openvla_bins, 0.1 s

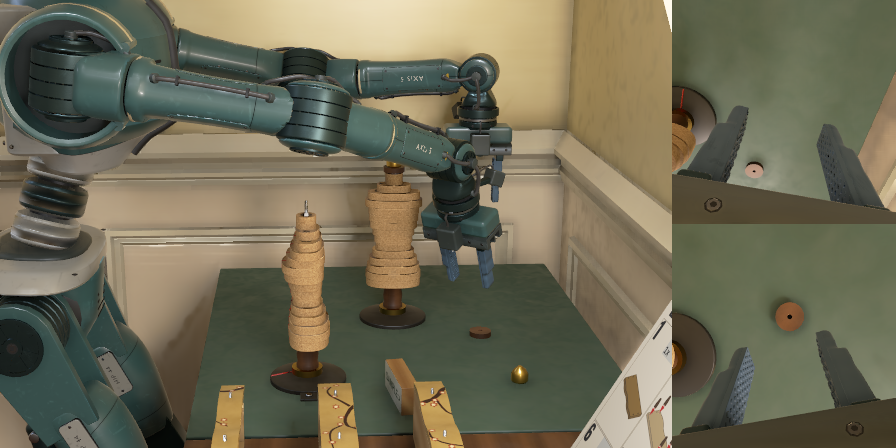R 207 79 1693, 21 83 52, 80 16 -57, 50. L 239 -50 1879, 0 96 27, 100 0 1, 55. Base. Camera 644, 0 -96 -27

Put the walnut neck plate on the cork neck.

133 141 137 136 136 123 116 128 128 128 128 128 128 128 128 128 128
